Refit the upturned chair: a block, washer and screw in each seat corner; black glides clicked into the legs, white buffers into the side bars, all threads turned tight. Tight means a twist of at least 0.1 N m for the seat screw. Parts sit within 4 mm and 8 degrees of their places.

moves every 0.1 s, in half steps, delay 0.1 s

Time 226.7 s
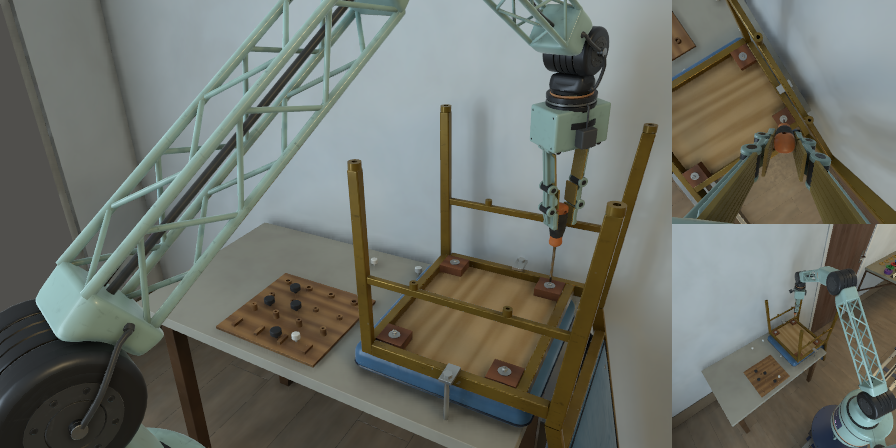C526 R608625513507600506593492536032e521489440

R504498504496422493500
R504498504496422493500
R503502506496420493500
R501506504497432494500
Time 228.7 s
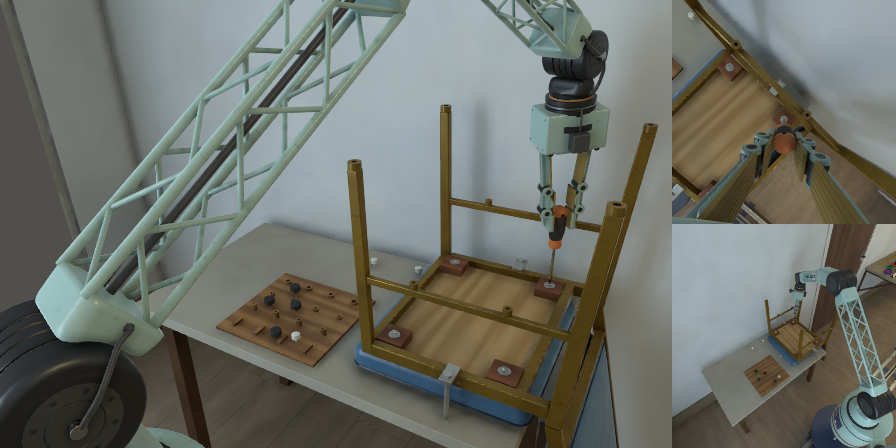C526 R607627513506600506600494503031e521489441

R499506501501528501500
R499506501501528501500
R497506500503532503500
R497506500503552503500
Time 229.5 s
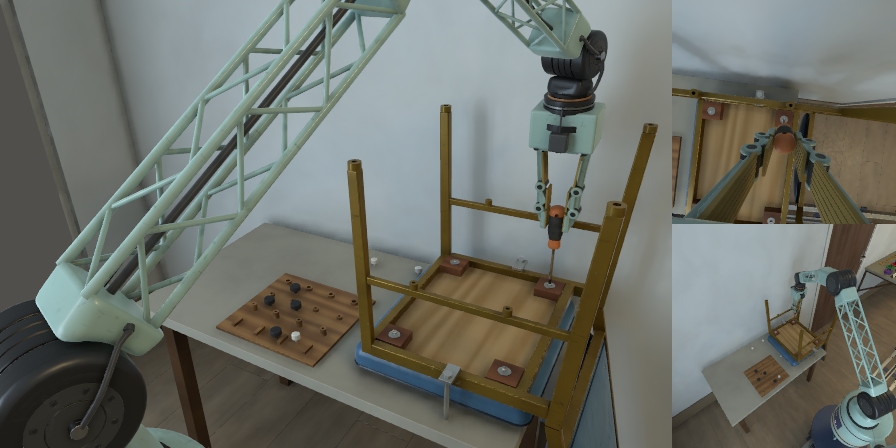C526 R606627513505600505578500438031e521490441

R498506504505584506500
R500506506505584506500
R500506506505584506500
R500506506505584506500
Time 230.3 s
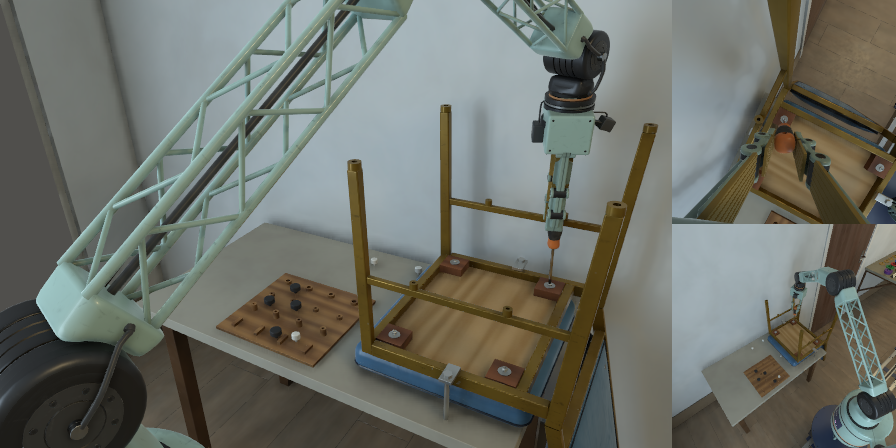C526 R605627515503600507470508405031e522490441

hold
hold
hold
R500504500501514499500
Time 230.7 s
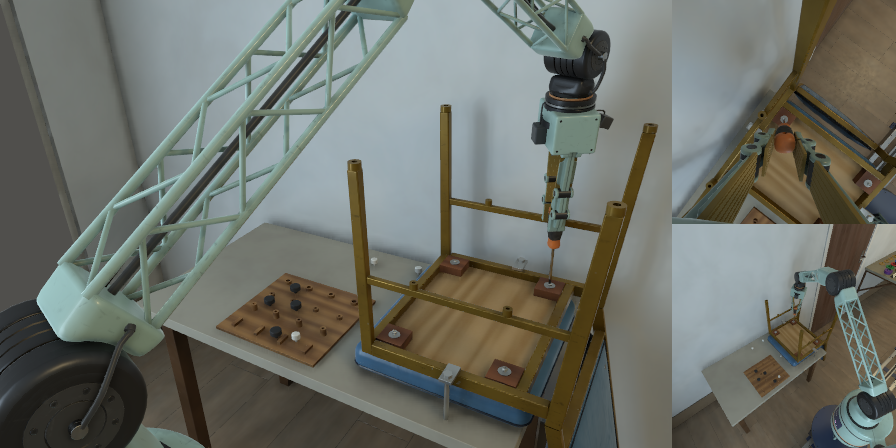C526 R605627515502600507493507400031e522490441

R499506501503530500500
R500506503503538503500
R501506504501536504500
R501506501501524501500
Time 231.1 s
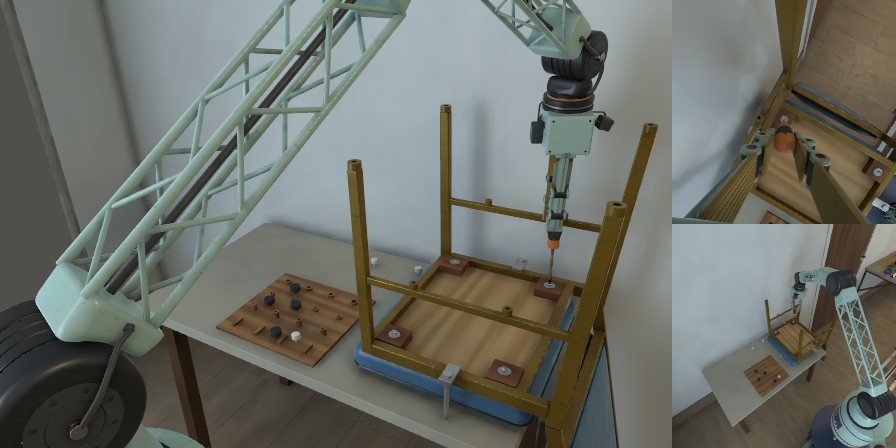C526 R605627515503600507476508403031e521490441

hold
hold
R501506501501506501500
hold
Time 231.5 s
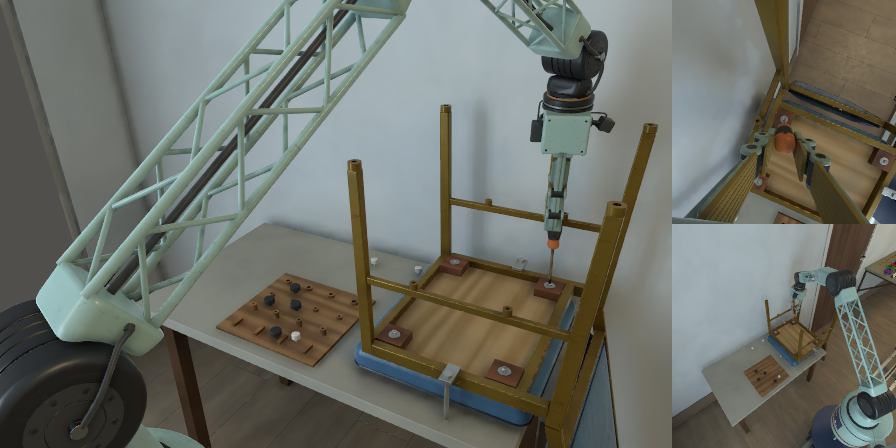C526 R605627515503600507468508406031e521490441

R500504500500504500500
R500490500500498500500
R500472497500492500500
R495456488500482500500
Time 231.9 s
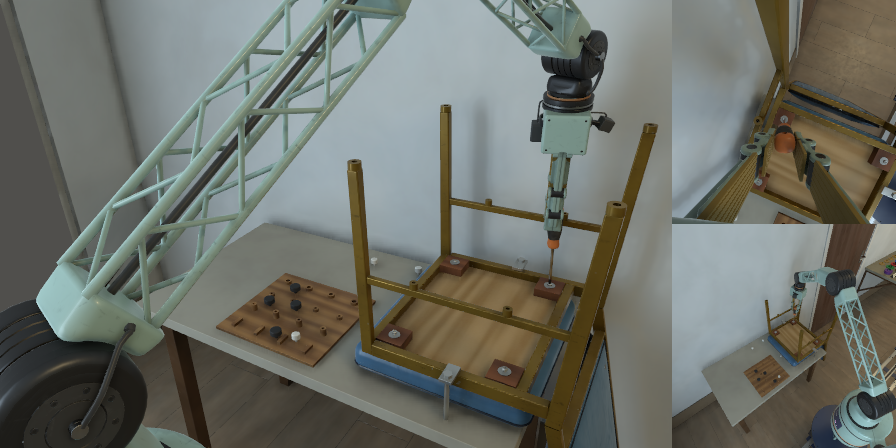C526 R605626515503600507469508405031e521490441

R487460480499468499500
R477480467496452498500
R472494458494438497500
R471502454494432497500
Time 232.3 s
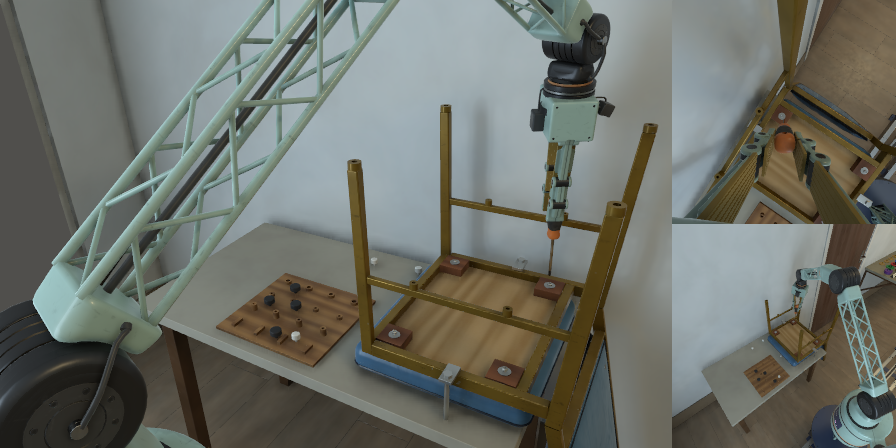C526 R603619512503600507487508401031e518483437

R469502452493432498500
R469500452492432500500
R471502454492432500500
R471502454493432501500
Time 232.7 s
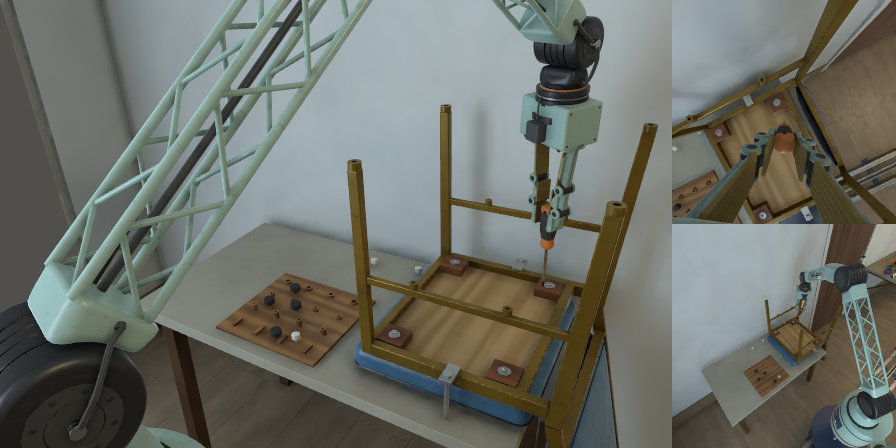C526 R596619500503600505543503410031e514476432

R471502454494430500500
R471500451494430500500
R469502452493432501500
R471502454493432501500
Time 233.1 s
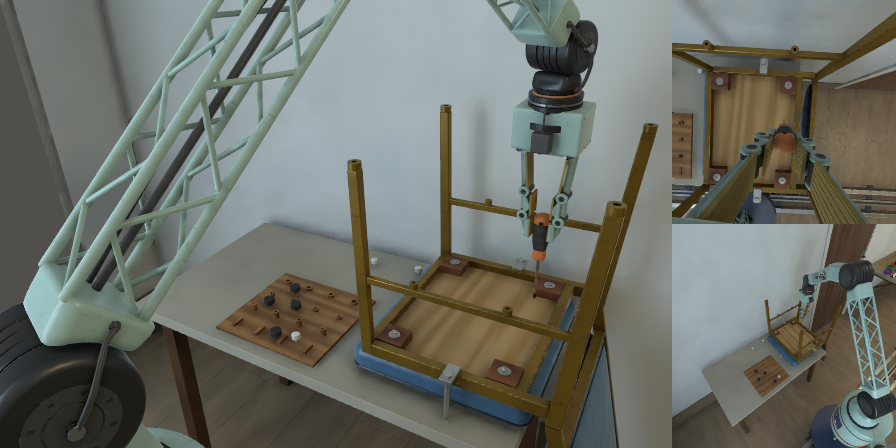C526 R589620490502600503583500444031e510470427

R469502452494432503500
R469502452494432503500
R469502452494430503500
R469502452493430504500
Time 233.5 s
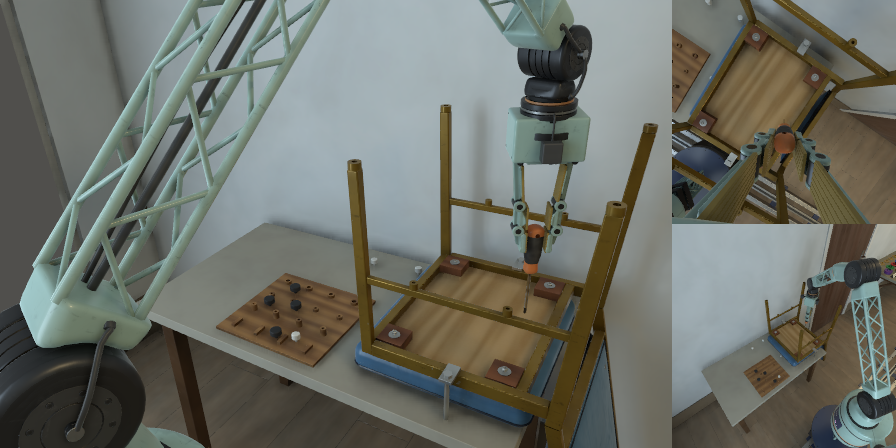C526 R583621480501600501600499494031e506465422

R469500452494432503500
R471502454494432503500
R471502454496432504500
R471502454494432505500
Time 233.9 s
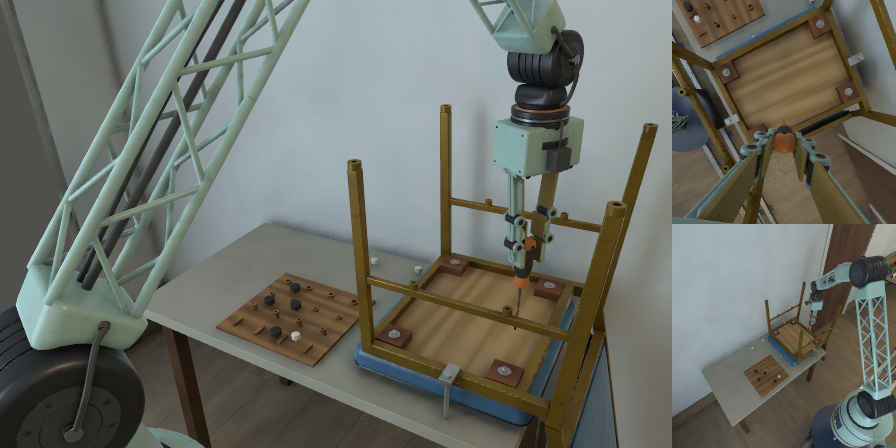C526 R576621469501600498589500546031e502460418

R469500452494430505500
R471502454494430505500
R471502454494434505500
R476502462497448506500
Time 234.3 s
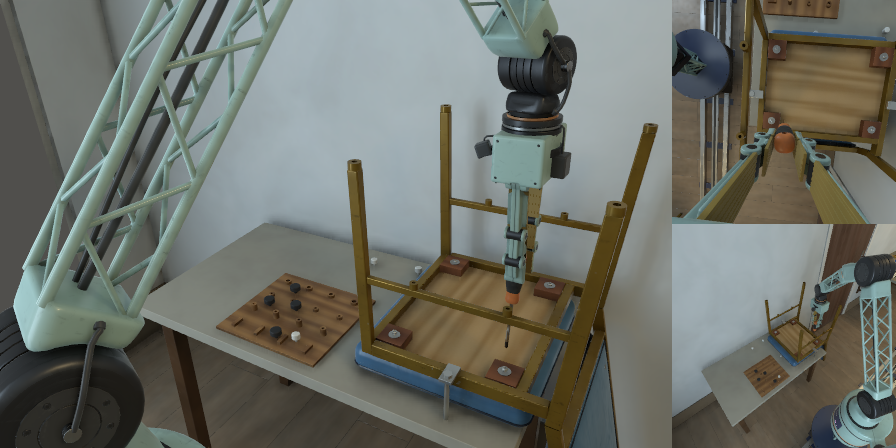C526 R570622459500600495553504585031e499456413

R484500474497462506500
R493498487497480503500
R497500497
hold
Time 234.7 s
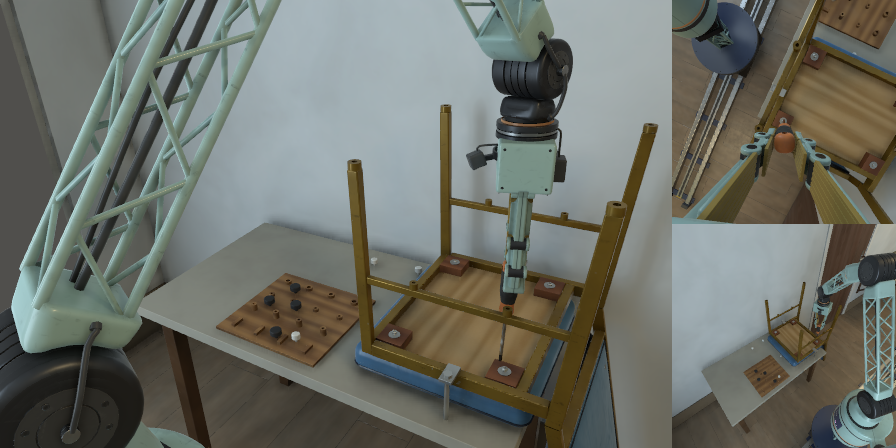C526 R566622453499600494526506596031e497454410

hold
R511502498499502501500
R520506495500502503500
R516510496
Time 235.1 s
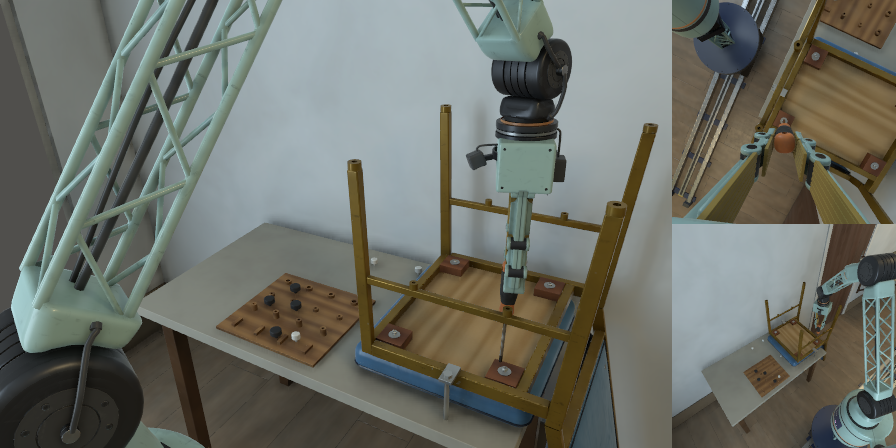C526 R566622452499600493526507596031e498455411

R506512497
R500512500
R499510501
R499508501
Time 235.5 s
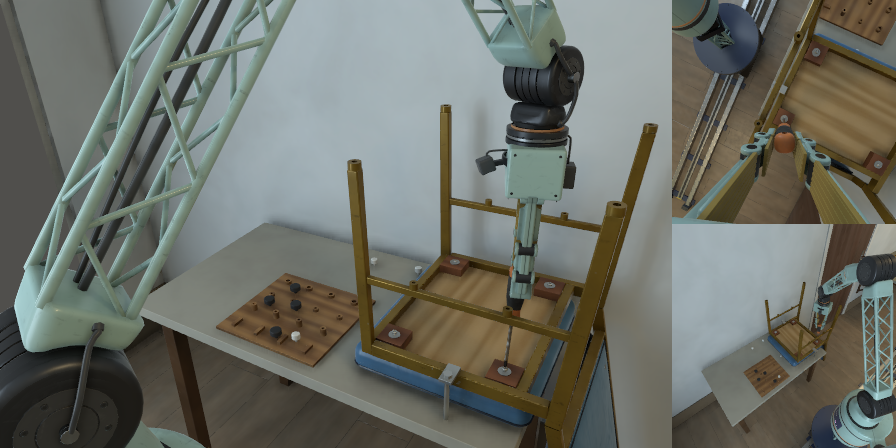C526 R569625452498600493526507596031e501457411

R500508500500504500500
R499508499499526499500
R499508499499550496500
R497508497497566494500
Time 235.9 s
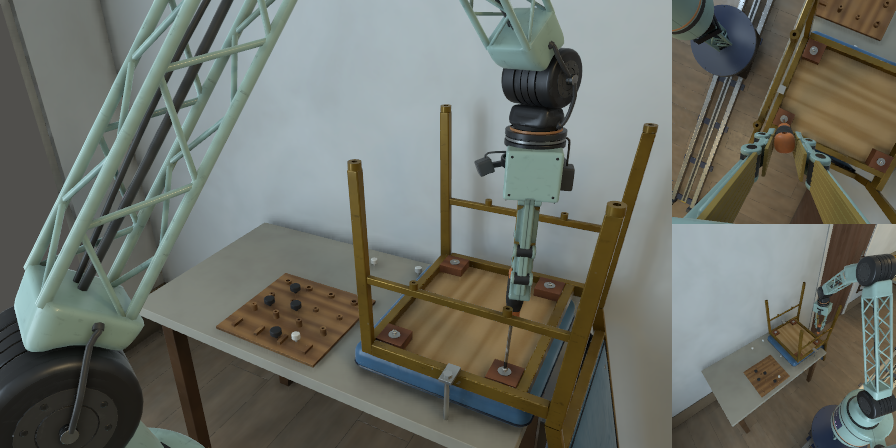C526 R569625452498600492534508594031e501457412

R499508496497576494500
R497508497497578494500
R496508496497578494500
R494508497496578493500
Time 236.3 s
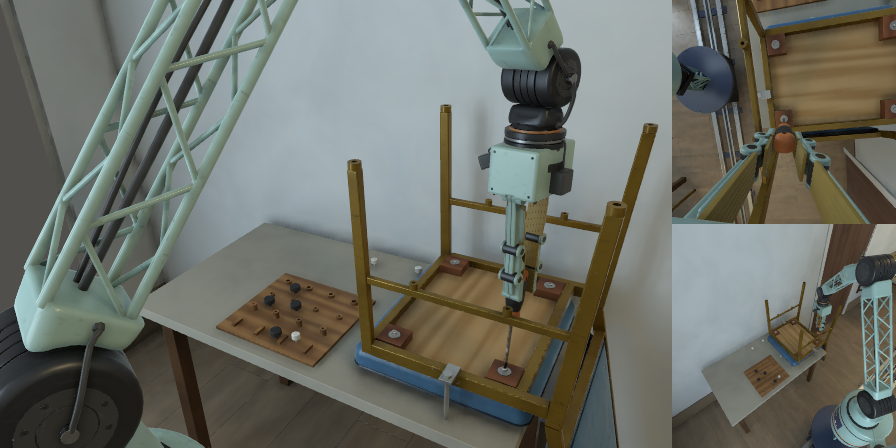C526 R568625451497600491578508562031e501457412

R496508498497580494500
R496508498497580494500
R496508498497582494500
R494508500496582493500
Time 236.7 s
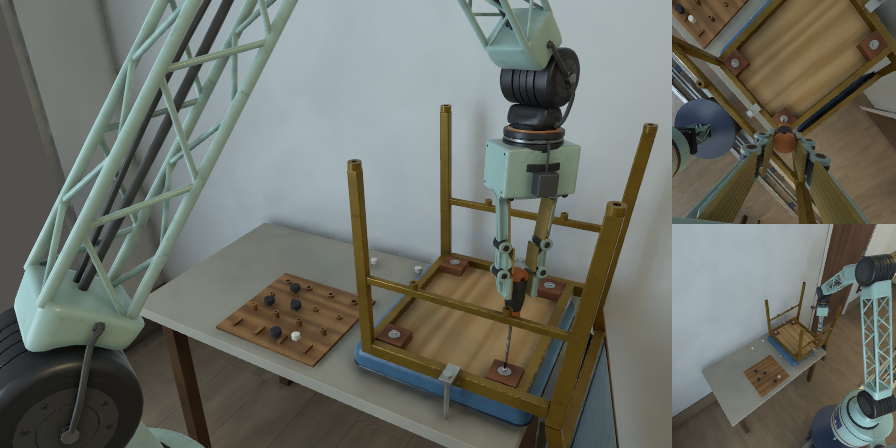C526 R567625451496599490600504507031e501457413

R496508501496582493500
R496508501497582494500
R497508500497584494500
R497506503497584494500
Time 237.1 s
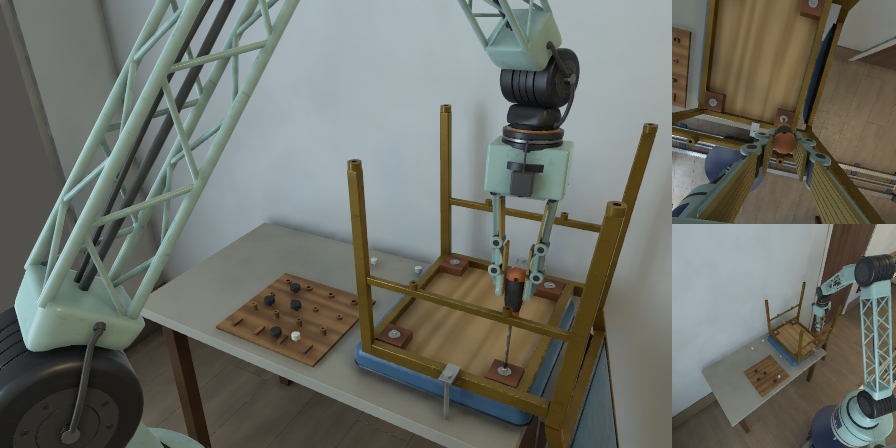C526 R566625451495599489585499448031e502458413

R497508503496582493500
R497508503496582493500
R500508503497582494500
R501508504496582496500
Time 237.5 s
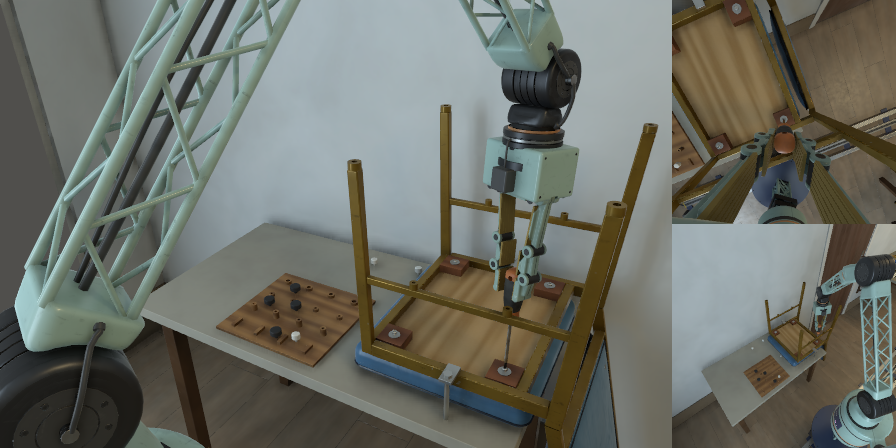C526 R565625452494599490538494408031e502458413

R500508506497582494500
R498508504496584493500
R500508503496582493500
R503508503497582494500
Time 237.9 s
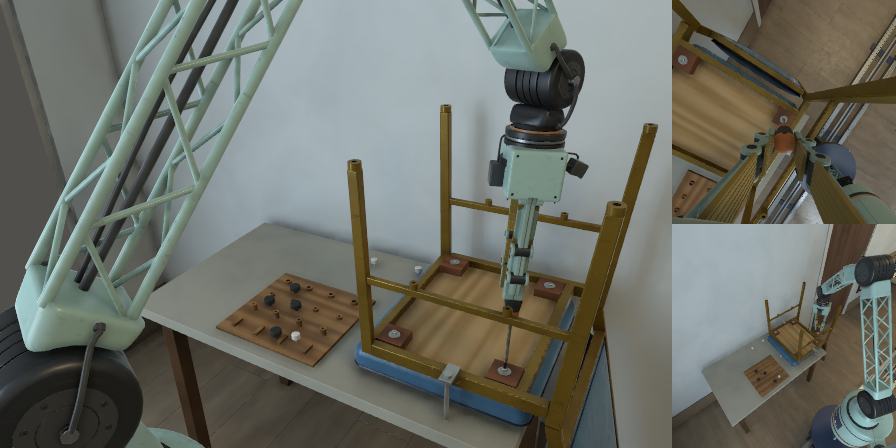C526 R565625453493599492476490403031e502458413

R503508503497582494500
R503508503497584494500
R503508503496584493500
R504508502497582494500
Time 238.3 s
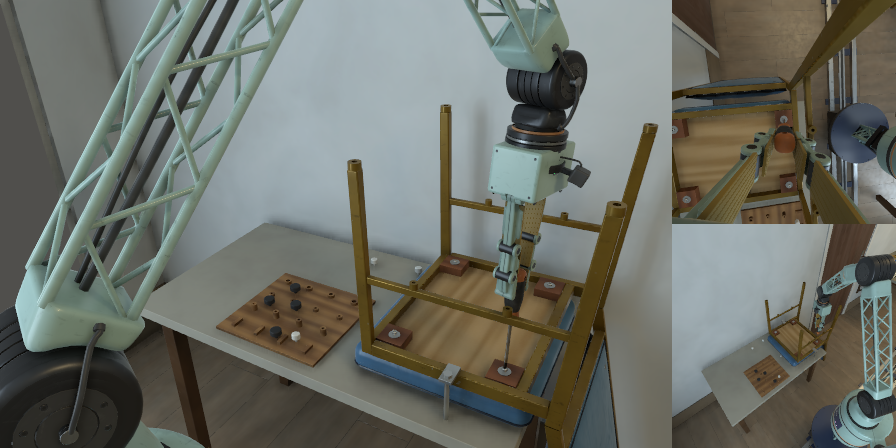C526 R566626454493600494424490436031e503458412

R504508502497580494500
R504508502497580494500
R503506500496580493500
R504506499497578494500
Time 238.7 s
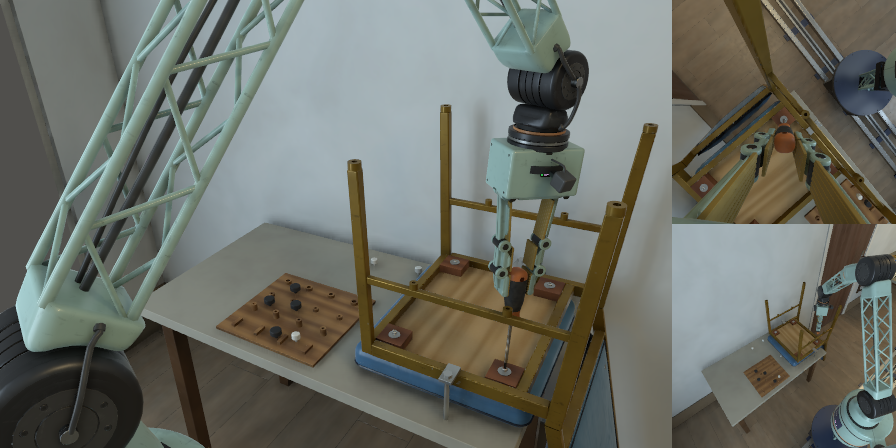C526 R567626454494600495401493493031e503458412

R504508499497570494500
R501506499499542496500
hold
hold
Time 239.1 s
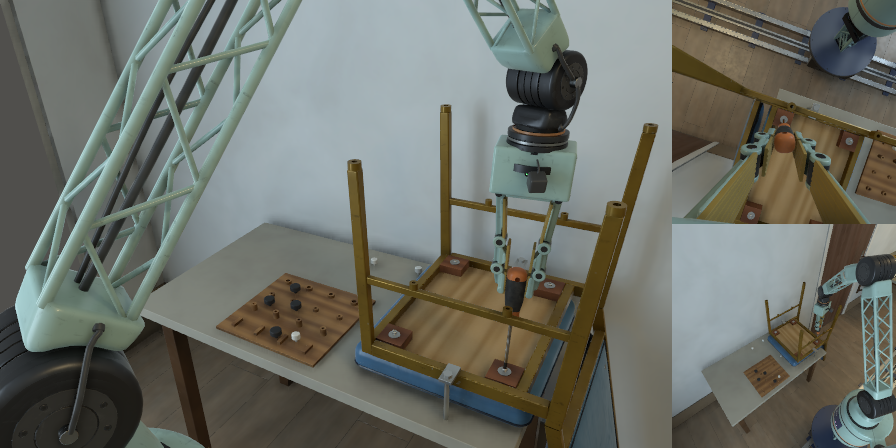C526 R568626454495600495408497539031e502458412

hold
R500500500
R499494499
R499490499501488501500
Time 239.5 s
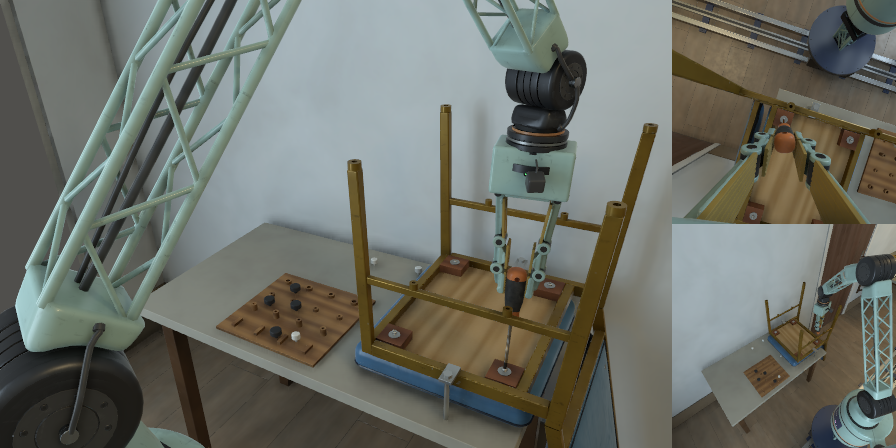C526 R568626454495600495408497540031e502458412

R499490499501472501500
R499496501501458504500
R497500500501446504500
R497500500503434506500
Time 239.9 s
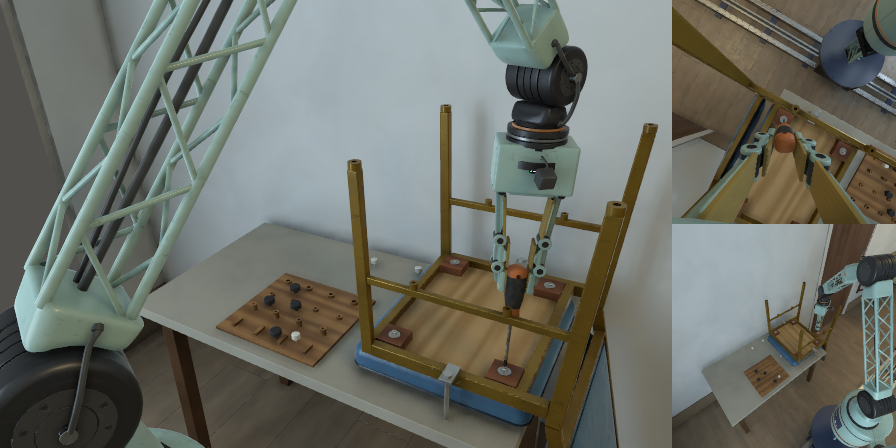C526 R567624454495600495401495516031e501457411

R497498500505426506500
R497500500505422506500
R496500498503422506500
R496500498503422506500
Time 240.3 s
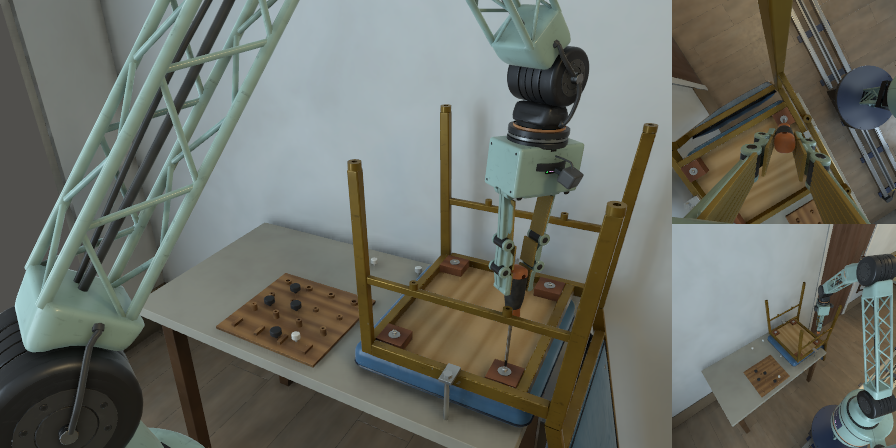C526 R567624454493600495406492467031e502457411

R497498497503420506500
R497498497504420507500
R499500499504418507500
R500500497503416506500
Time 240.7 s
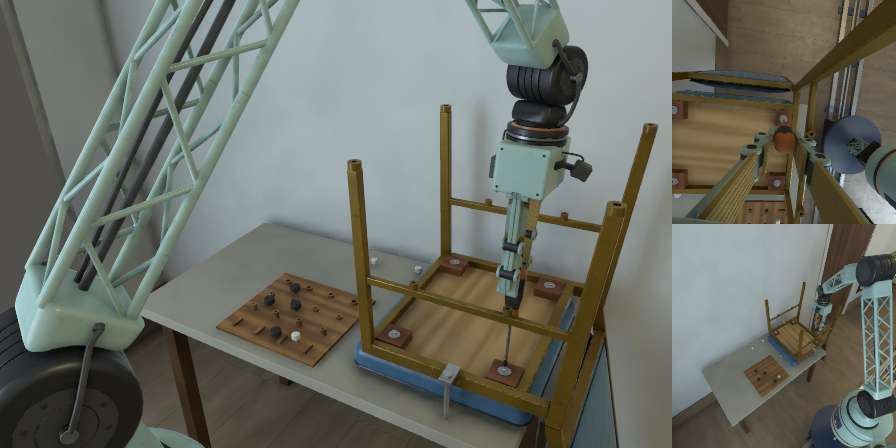C526 R566624453492599493449490415031e502457412

R499500496503416506500
R499498496503418506500
R499500496504418507500
R502500496504418507500
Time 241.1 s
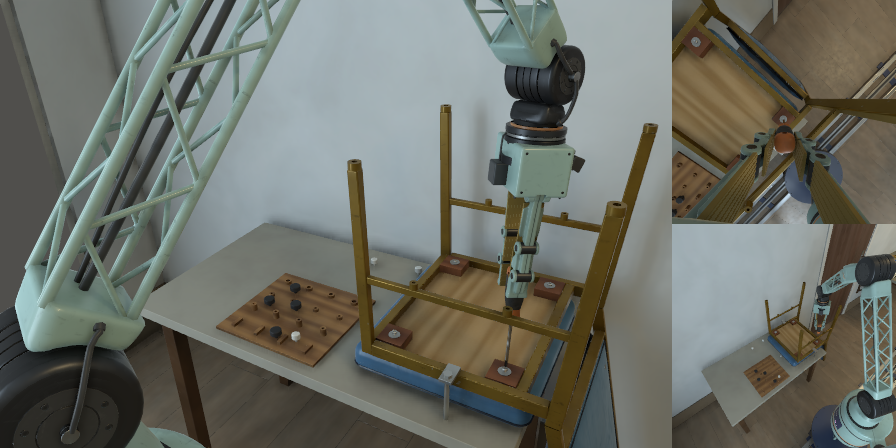C526 R566624452493599491511492401031e502458413

R503500494505418506500
R502498496503416506500
R503498497503416506500
R503500500503418506500
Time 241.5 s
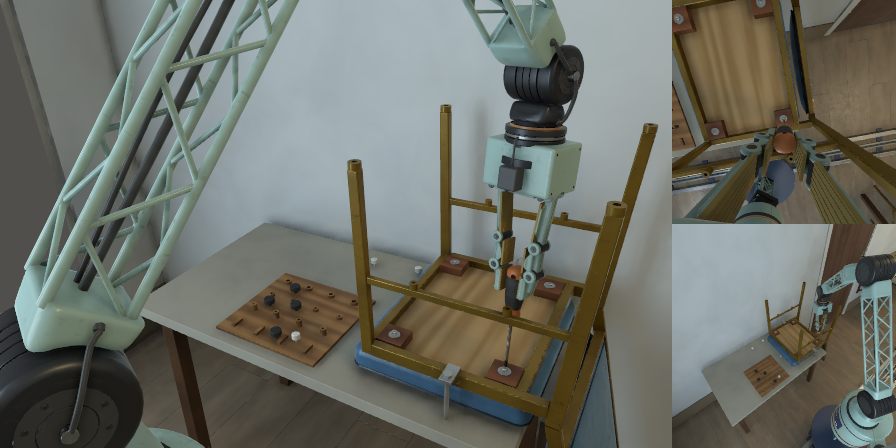C526 R566624451494599490569497427031e502457412

R503500497505420506500
R503500497505422506500
R504498499504422504500
R506500500503420506500
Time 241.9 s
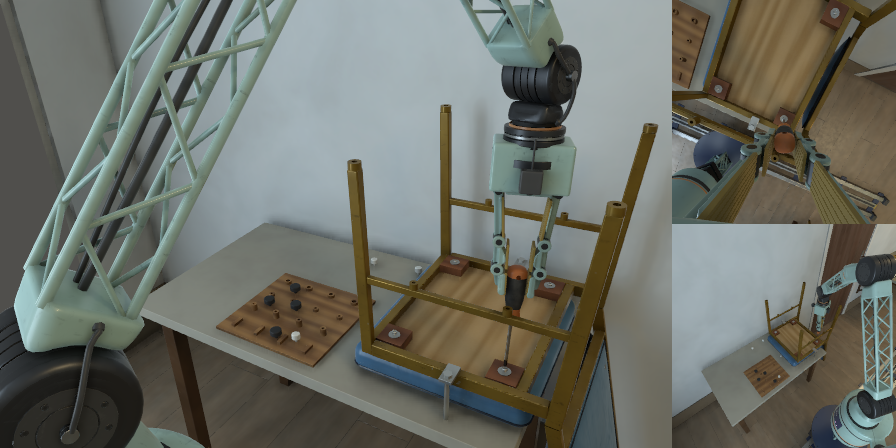C526 R567624451496599490598502480031e501457412

R503500500503420506500
R503502500503422506500
R503500500504422504500
R504500502505420506500
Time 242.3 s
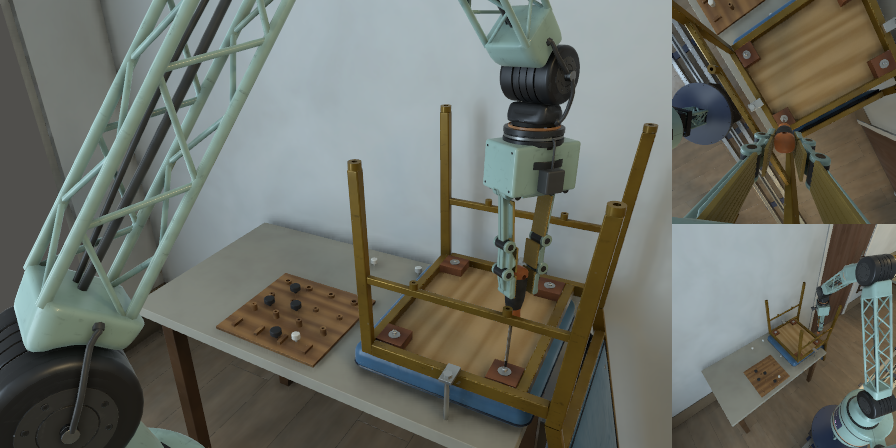C526 R568624451497599490592506540031e501457412

R503498503504420507500
R503500503504422507500
R501502504504424504500
R503504503504428504500
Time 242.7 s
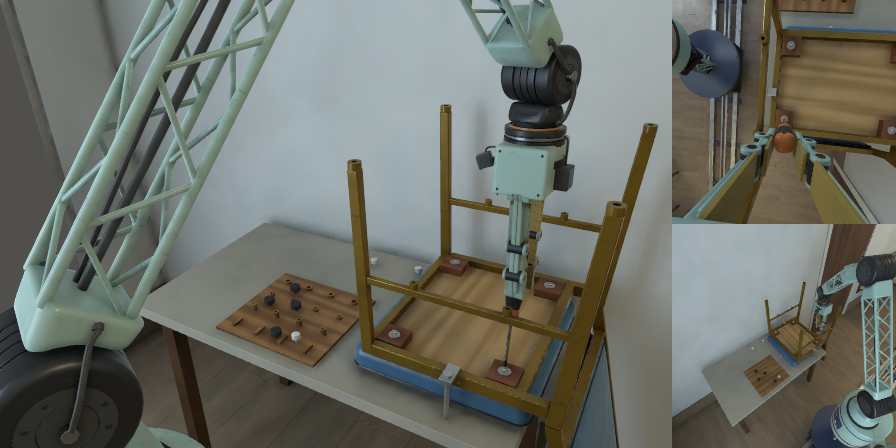C526 R568624452498600492552508585031e501457412

R500508503503456503500
R500512500501490501500
R500510500499524499500
R500506497497550497500
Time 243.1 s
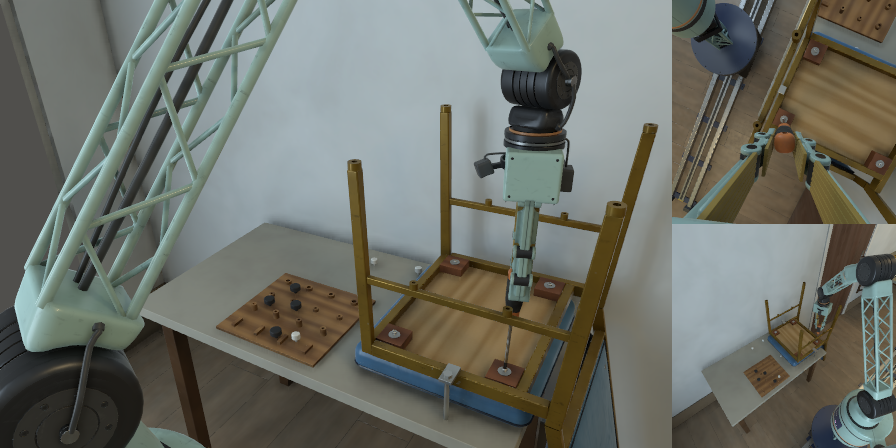C526 R568626452498600493531507595031e501457412

R499506499497566494500
R496506496497576494500
R497506497496580493500
R497506497497580494500
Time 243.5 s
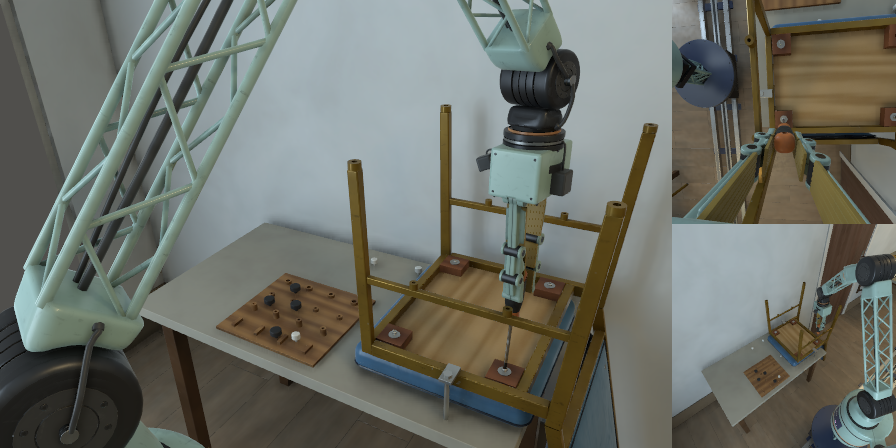C526 R568626451498600491573508567031e501457412

R497506497497580494500
R496506498496580493500
R496506498496580493500
R496506498496582493500
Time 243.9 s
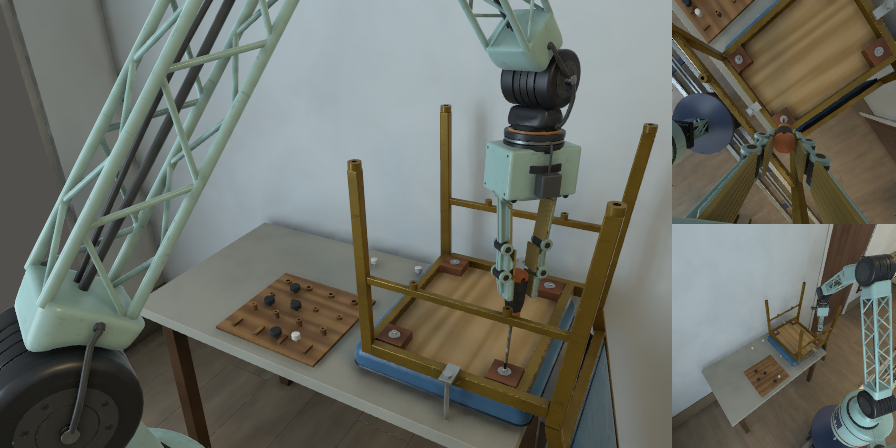C526 R567626451497599490599505514031e502458413

R496506498497584494500
R496506501497584494500
R496506501496582493500
R496506501496582493500
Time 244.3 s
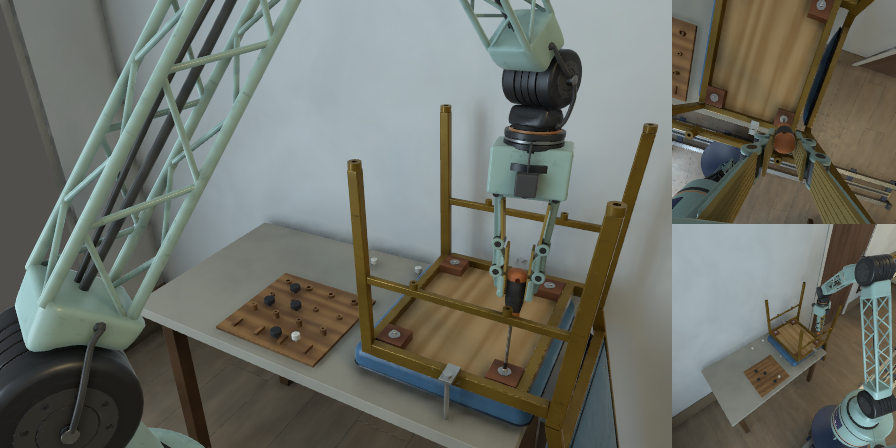C526 R566626451495599490589500454031e502458413

R497506503497584494500
R497506503497584494500
R498506504497584494500
R498506504496584493500
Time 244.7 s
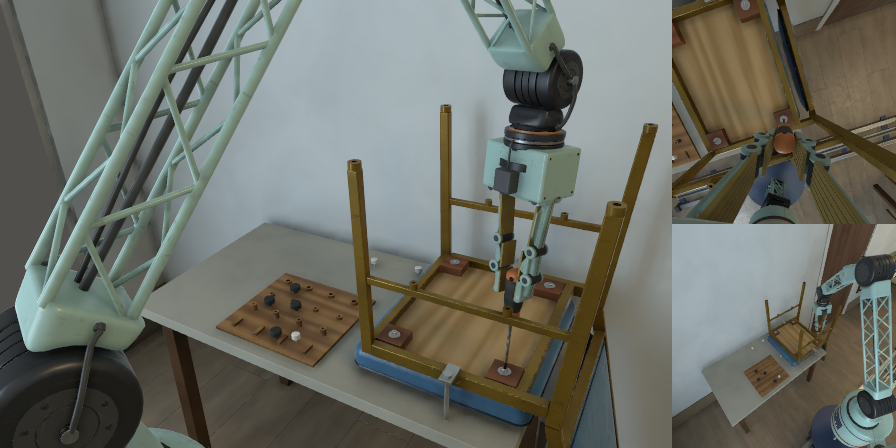C526 R566626452493599490545494411031e502458413

R498506504496584493500
R500506503497582494500
R500506503497582494500
R501506504497584494500
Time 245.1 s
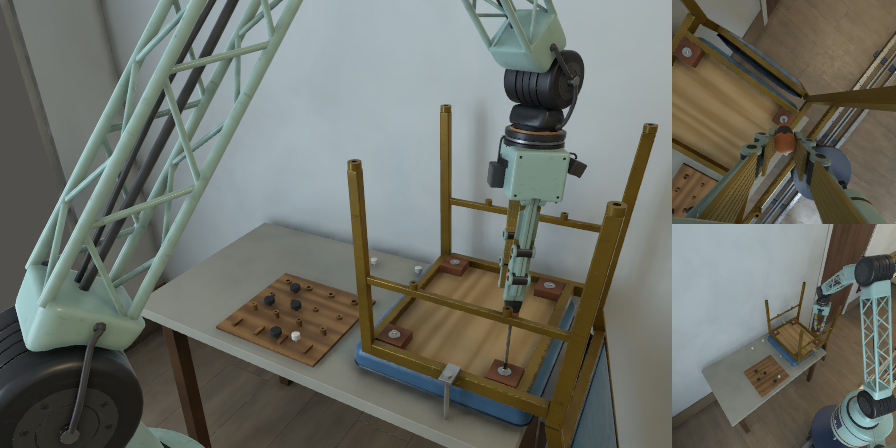C526 R566626453492599492484491402031e502458413

R501506504496584493500
R503506503497584494500
R503506503497584494500
R503506503497582494500
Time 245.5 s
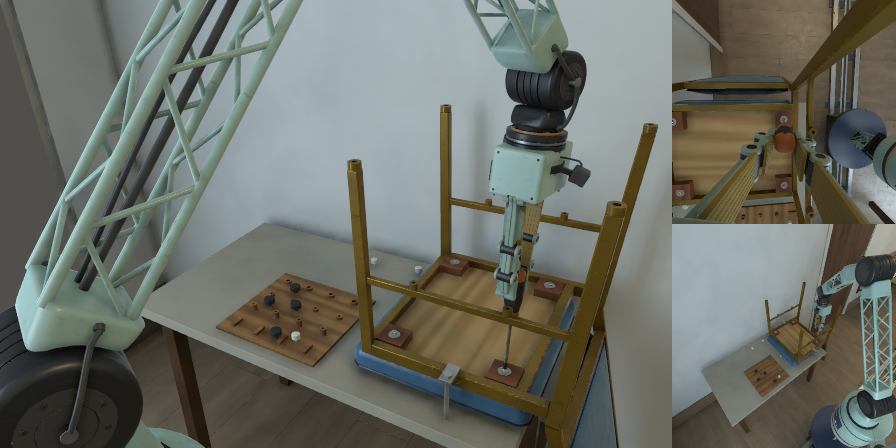C526 R566626453493600494429490431031e503458412

R503506503496582493500
R504506502496582493500
R504506502497582494500
R506506500497580494500
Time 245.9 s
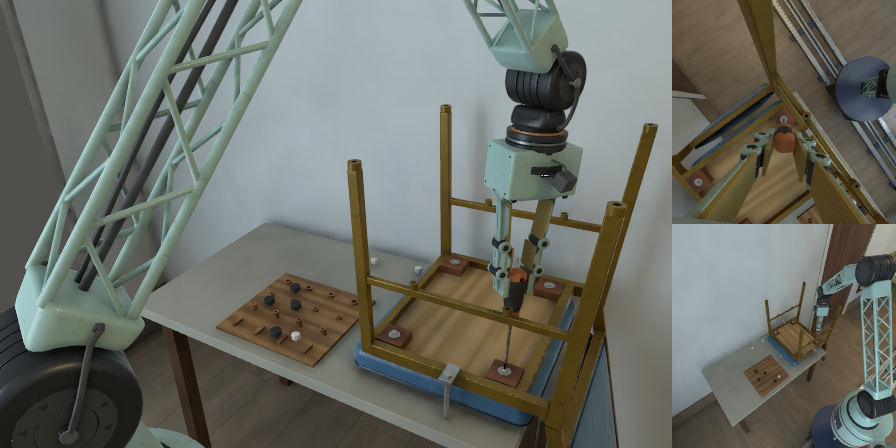C526 R567626454494600495401493485031e503458412

R504506499497580494500
R504506499497572494500
R501506499499544496500
hold
